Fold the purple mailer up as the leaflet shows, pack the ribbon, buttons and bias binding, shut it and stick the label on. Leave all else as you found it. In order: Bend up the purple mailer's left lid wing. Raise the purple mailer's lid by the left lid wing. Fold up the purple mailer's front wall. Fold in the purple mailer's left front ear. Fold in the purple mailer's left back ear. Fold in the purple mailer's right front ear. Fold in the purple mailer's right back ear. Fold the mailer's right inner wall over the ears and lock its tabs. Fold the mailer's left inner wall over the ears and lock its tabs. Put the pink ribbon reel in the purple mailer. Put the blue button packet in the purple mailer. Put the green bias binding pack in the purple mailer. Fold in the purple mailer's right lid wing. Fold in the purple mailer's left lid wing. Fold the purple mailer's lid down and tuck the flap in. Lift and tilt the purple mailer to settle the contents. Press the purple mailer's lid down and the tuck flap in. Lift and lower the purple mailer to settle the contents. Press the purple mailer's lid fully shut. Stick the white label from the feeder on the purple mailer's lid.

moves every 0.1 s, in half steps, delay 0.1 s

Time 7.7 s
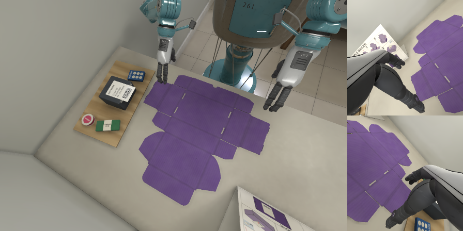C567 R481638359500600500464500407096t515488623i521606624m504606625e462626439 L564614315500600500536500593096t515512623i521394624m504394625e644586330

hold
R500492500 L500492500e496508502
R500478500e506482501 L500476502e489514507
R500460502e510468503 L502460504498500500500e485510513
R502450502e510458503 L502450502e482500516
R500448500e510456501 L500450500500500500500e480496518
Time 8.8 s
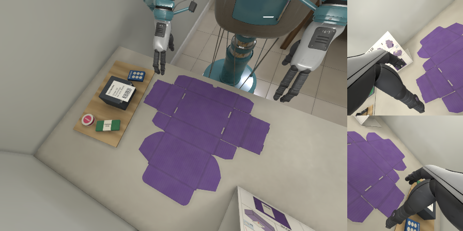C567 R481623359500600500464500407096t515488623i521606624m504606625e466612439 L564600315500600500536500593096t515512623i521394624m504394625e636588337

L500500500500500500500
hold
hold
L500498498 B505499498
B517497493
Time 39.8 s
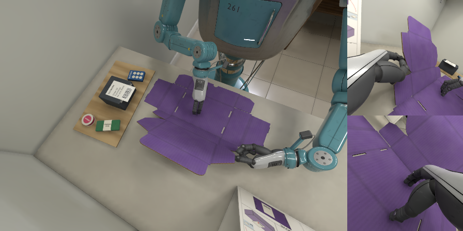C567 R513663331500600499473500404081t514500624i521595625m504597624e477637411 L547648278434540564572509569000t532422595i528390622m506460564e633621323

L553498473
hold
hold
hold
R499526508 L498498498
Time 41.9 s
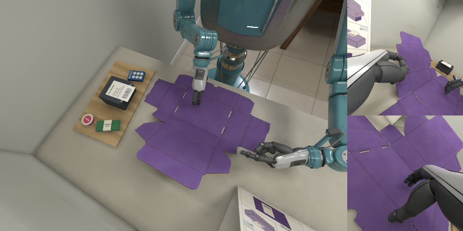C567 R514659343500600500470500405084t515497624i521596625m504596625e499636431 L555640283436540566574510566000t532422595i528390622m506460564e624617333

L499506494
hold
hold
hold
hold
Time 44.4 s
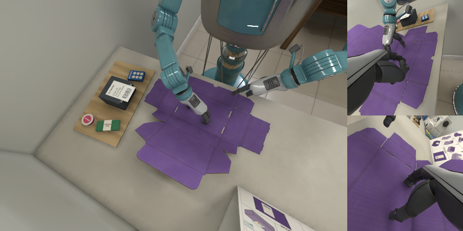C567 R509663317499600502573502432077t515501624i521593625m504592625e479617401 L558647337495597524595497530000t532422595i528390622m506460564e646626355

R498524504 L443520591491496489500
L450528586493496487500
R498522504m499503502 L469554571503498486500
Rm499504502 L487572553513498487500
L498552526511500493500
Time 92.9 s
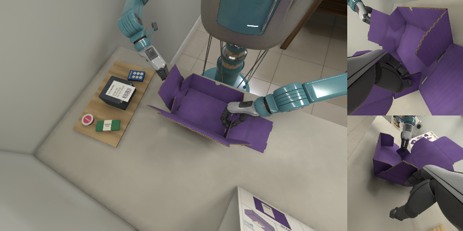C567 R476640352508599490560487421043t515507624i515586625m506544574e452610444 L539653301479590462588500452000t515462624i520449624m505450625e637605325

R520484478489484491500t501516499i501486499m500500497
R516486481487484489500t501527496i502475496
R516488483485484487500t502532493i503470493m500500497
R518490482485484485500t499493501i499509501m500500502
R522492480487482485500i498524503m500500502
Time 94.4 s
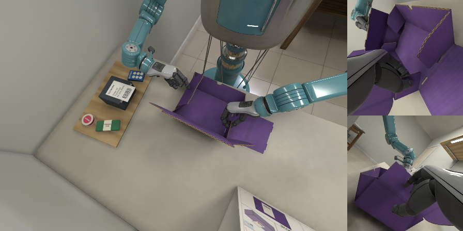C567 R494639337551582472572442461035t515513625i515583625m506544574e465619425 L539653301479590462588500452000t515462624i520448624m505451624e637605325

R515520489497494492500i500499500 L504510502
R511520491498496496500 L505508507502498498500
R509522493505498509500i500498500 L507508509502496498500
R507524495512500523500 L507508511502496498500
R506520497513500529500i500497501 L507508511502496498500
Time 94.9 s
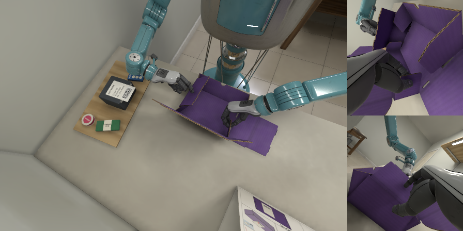C567 R497644335549584475575445463035t515514625i515583625m506544574e466620422 L541653303480590462589500454000t515462624i520448624m505450625e639605326

R508516497515500530500 L507508511
R508514497515500530500i500495501 L503508508502498498500
R506512497513502529500i500494500 L502508504
R502512498510502519500i500493500
Ri500492499
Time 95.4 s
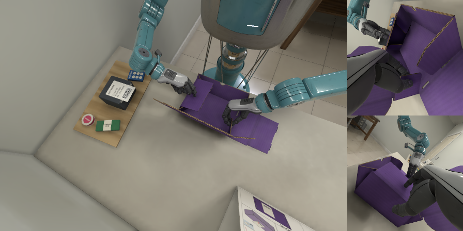C567 R499646334530594485584467458036t515514625i515585626m506544574e464616419 L541654304481590461589500455000t515462624i520448624m505450625e640605327

R498512500i501490499
Ri501489499
Ri501489499
Ri501488499 L500500500500500500500
hold
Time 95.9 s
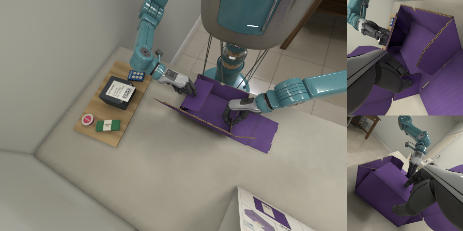C567 R499646334530594485584467458034t515514625i515583625m506544574e464616419 L542654304481590461589500455000t515462624i520448624m505450625e640605327

Ri501488500 L498502498
R496512502502500504500
L500500500500500500500
R496512502i501488500
Ri501488499 Lt501484494i500511495m500506497
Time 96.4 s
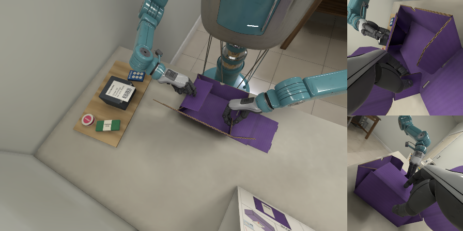C567 R499646334530594485585467458034t515514625i515581626m506544574e464616419 L542653304481590460589500455000t515462624i520448624m505450625e640605327

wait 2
Lt500491497i500506498m500503499
Lt500499500i499501500m500501500
Lt500501500i499499500m500499500
L498502498t500502500i499499500m500498500
L498502498i500498499m500498499
Lt500502500i500497500m500497500
Lt500508500i500491500m500488500
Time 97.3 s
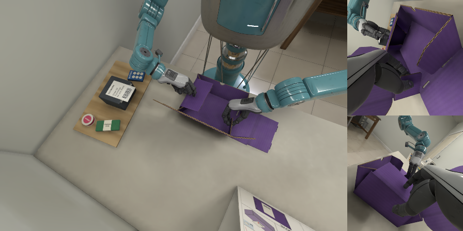C567 R499646334530594484585467458033t515514625i515580625m506544574e464616418 L541653304481590460589500455003t515465624i520445624m504448625e640605327

Lt500510500i500491501
Lt500507500m500490500
Li501496500
hold
hold
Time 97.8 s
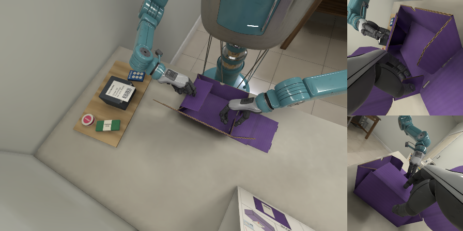C567 R499646334530594485585467458033t515514625i515580625m506544574e464616418 L541653304481590460589500455023t515473624i521436625m504435625e640605327

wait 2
L505500507502500498500
Ri500491500 L520500522506502497500
L531498533509504495500
L535492537506504497500t500498500
L533490537506504497500
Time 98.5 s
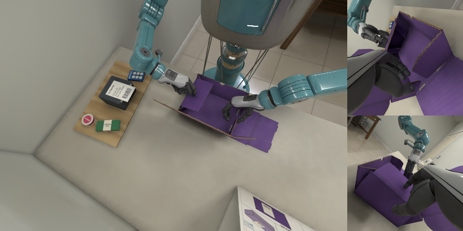C567 R499646334530594485585467459033t515514625i515580626m506544574e464616419 L546653309482592464589499454023t515473624i521436625m504435625e645604328

Ri501491499 L533490537506504497500
L533490535504504496500
L535488537504504496500
L527492531506504499500
L513496515504502498500
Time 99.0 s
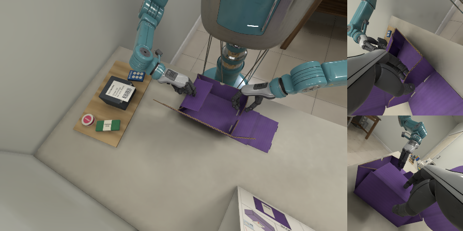C567 R499646334530594485585467459033t515514625i515580625m506544574e464616418 L556650320483594469587499450021t515471624i521436625m504435625e654600330

hold
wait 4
L498500498
hold
L498500498
Ri501492500
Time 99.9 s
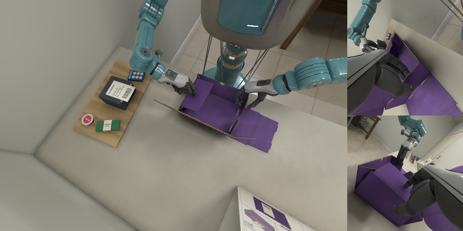C567 R499646334530594485585467458033t515514625i515580626m506544574e464616418 L556649320484594470587499450021t515471624i521436625m504435625e654599330

hold
Lt500498500i500501500m500502500
Ri501492499 Lt500496500i500503500m500505500
Lt500496500
Lt500496500i500504500m500505500
Lt500496500i500504500m500505500
Lt500496500m500505500
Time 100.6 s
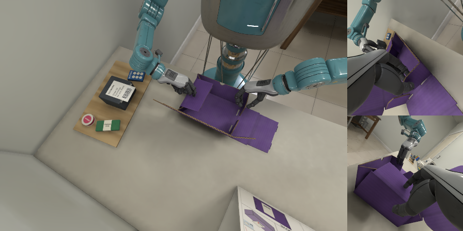C567 R499646334529594485585467458033t515514625i515581625m506544574e464616419 L556649320484594470587499450012t515467624i521439625m504441625e654599330

Lt500496500i500504500m500505500
Lt500496500i500504500m500505500
Lt500496500i500504500m500505500
Lt500496500i500504500
Ri501491500 Lt500501500i500504500m500500499
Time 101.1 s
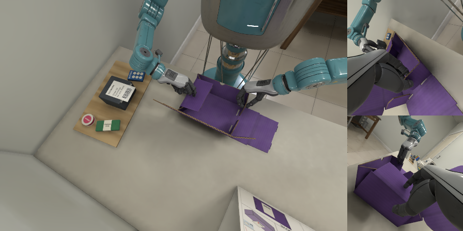C567 R499646334529594485585467458033t515514625i515581625m506544574e464616419 L556649320484594470587499450001t515462625i521445625m504447626e654599330

Li500504500m500500499
Lt500492498i499503499m500503499
Ri501491499 Lt501483494i499506496m500506498
Lt502477491i499510495m501507497
Lt502480492m501507496
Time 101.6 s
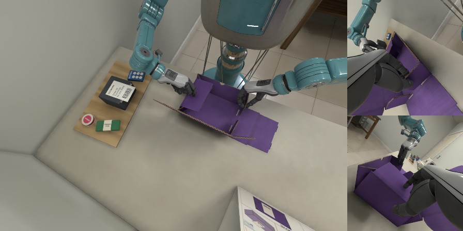C567 R499646334529594485585467458033t515514625i515580625m506544574e464616419 L556649320484594470587499450000t515461624i521447625m504448625e654599330

Lm501508496
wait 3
L498502500
L493508493500500502500
L487514485
L486520481
L486524479
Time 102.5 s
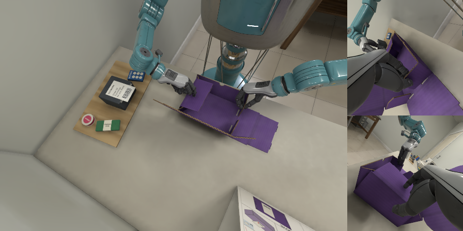C567 R499646334529594484585467458033t515514625i515580625m506544574e464616419 L555651319483594470587500450000t515460624i521448625m505448625e652601330

Ri500492500 L492520483
L497514488
Ri500494501
L499512492
Ri501496500 L498502498500500500500i499509496m500510495
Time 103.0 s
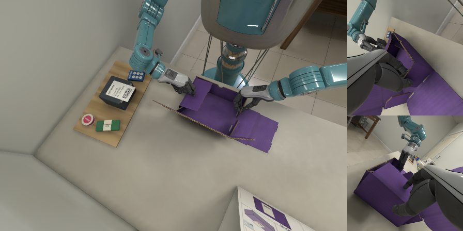C567 R499645334530594484585467458032t515514625i515577626m506544574e464616419 L553652317483594471586500450000t516460624i521448624m505448626e651601329

hold
Ri501497500
Ri500498500
L498502498500500500500
Ri500499500
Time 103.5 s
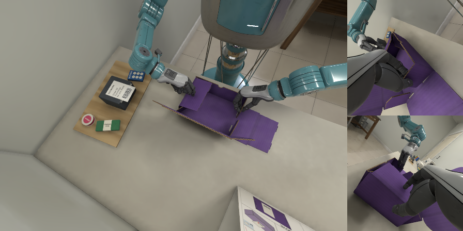C567 R498645334530594484585466458032t515514625i515577625m506544574e464616419 L553652317483594471586500450000t515460624i521448624m503448626e651601329

hold
Ri501500500
Ri500501500
Lt501490497i500504498m501505497
Lt499500500i500501500m500501500
Ri500501501 L500502498t500501500i500499500m500499500
Lt500501500i500498500m500498500
Ri500502501 L500502498t500501500i500497500m500497500
Lt500502500i500497500m500497500
Lt500509499i500491500m500490499
Lm500490499
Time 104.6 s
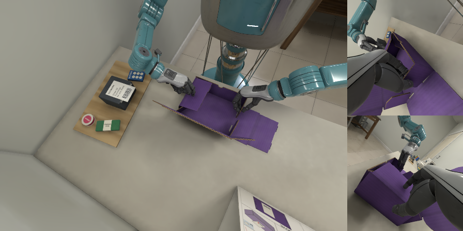C567 R498645334530594484585467458032t515514625i516579625m506544574e464616419 L553652317483594471586500450005t515464625i521444625m503444626e651601329

Ri499503500 Lt500506500i500493501
Li500496501m500497500
hold
hold
L495500485
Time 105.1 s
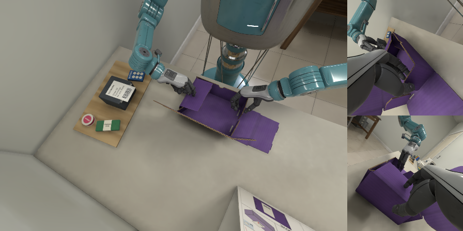C567 R498646334529594485585467458034t515514625i515581625m506544574e464616419 L553652317483594471586500450021t515471624i521436625m503435625e651601329

L485502464500498500500m501500500
Ri500500501 L477500450
Ri500499501 L473494447
L474492451502500498500
Ri500499500 L476490452
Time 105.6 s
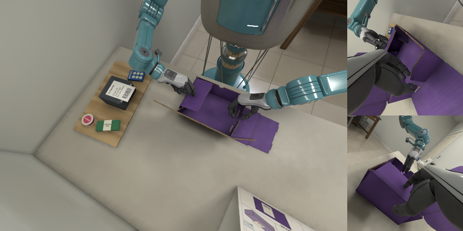C567 R498646334529594485585467458034t515514625i515581626m506544574e464616419 L548651307483594471587500450021t515471624i521436625m504435625e643602326

L481492462
L490496481500498500500
Ri500499500
Ri500498500
hold
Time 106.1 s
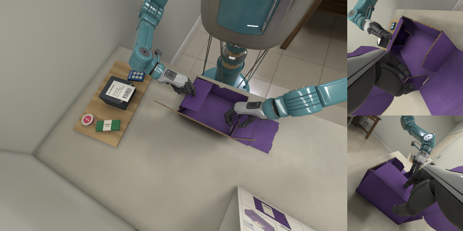C567 R498646334529594485585467458034t515514625i515581626m506544574e464616419 L545650301484594472587500451021t515471624i521436625m504435625e639602324

Lt500494500i500505500m500505500
hold
Li500505500m500505500
Lt500495500i500505500m500505500
Ri500497500 Lt500495500i500505500m500505500
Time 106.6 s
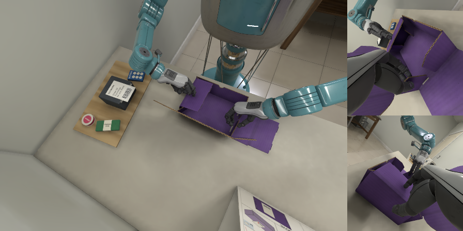C567 R498646334529594485585467458034t515514625i515581625m506544574e464616419 L545650301484594471587500451011t515466625i521440625m504440625e639602324

Lt500495500i500506500m500505500
Lt500495500i500506500m500505500
Lt500495500i500505500m500505500
Lt500496498i499503498m500501499
Lt501488495i499507496m500502498
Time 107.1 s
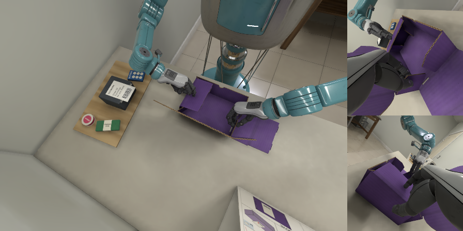C567 R498646334529594485585467458034t515514625i515581625m506544574e464616419 L545650301484594471587500451000t515462625i522447626m504446626e639602324

Lt502481492i499511495m500504497
Lt502480492i499512495m500505497
Ri500497500 Lm500506497
Li498513494
L500506504496500502500
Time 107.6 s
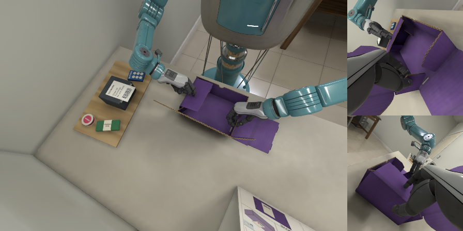C567 R498646334529594485585467458033t515514625i515581625m506544574e464616419 L545650301484594471587500451000t515459624i521447625m504446625e639602324

Ri501496500 L503514512489500505500
L506522519487500507500
L508526519489500507500
L509522513494502503500
L506516505
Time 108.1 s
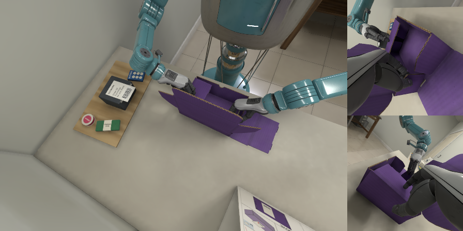C567 R498647334528595485585468458032t515514625i515578625m506544574e464616419 L546653305479590463587500451000t514459624i520447625m504447624e644604327

hold
Ri500501500
Ri500502500 Lm500504499
hold
Ri500503500 L500500498500500500500
hold
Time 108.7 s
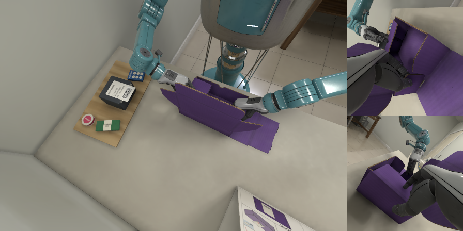C567 R498647334528595485585468458032t515514625i515578625m506544574e464616419 L546653305478590463587500450000t514459624i520447625m504447624e645604327

hold
Ri499502501 L500504500
hold
L500500500500500500500
Ri500501500
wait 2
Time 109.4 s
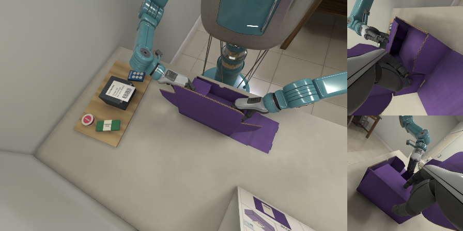C567 R498647334528595485585468458034t515514625i515581626m506544574e464616419 L546653305478590462587501451000t514461624i521446626m504447625e645603327

Lt501489496i500508497m500502499
Lt500498500i500501500m500501500
Lt500501500i500499500m500499500
Ri501500500 Lt500501500i500499500m500498500
Lt500502500i500498500m500498500
Lt500502500i500497500m500497500
Ri500499500 Lt501508499i500492499m500493500
Lt501509500i500492500m500491500
Lt501507500
